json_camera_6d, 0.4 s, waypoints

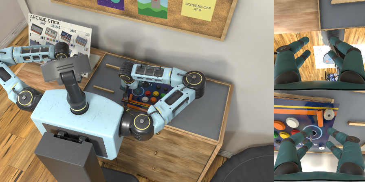R -26 -11 1375, 9 36 93, -96 -20 17, 32, tips 18 -23 131, 19 25 131, -19 24 131, -19 -25 131. L -339 -49 1367, 1 59 80, 90 34 -26, 44, tips 18 30 131, 19 -30 132, -19 -30 131, -19 30 131. Base. Camera 1227, -1 -59 -81
{"right": {"position": [-0.026, -0.011, 1.375], "rotation": [-0.248, 0.911, -0.330, -0.965, -0.203, 0.167], "gripper": 0.032, "thumb": [0.018, -0.023, 0.131], "index": [0.019, 0.025, 0.131], "middle": [-0.019, 0.024, 0.131], "ring": [-0.019, -0.025, 0.131]}, "left": {"position": [-0.339, -0.049, 1.367], "rotation": [0.427, -0.732, 0.531, 0.904, 0.336, -0.264], "gripper": 0.044, "thumb": [0.018, 0.030, 0.131], "index": [0.019, -0.030, 0.132], "middle": [-0.019, -0.030, 0.131], "ring": [-0.019, 0.030, 0.131]}, "base": [0.000, 0.000, 0.000]}

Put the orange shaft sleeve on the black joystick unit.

{"right": {"position": [-0.028, -0.009, 1.380], "rotation": [-0.208, 0.921, -0.331, -0.976, -0.171, 0.139], "gripper": 0.026, "thumb": [0.018, -0.023, 0.130], "index": [0.019, 0.022, 0.131], "middle": [-0.019, 0.021, 0.131], "ring": [-0.019, -0.022, 0.131]}, "left": {"position": [-0.339, -0.049, 1.367], "rotation": [0.427, -0.732, 0.532, 0.904, 0.336, -0.264], "gripper": 0.045, "thumb": [0.018, 0.031, 0.131], "index": [0.019, -0.031, 0.132], "middle": [-0.019, -0.031, 0.131], "ring": [-0.019, 0.031, 0.131]}, "base": [0.000, 0.000, 0.000]}
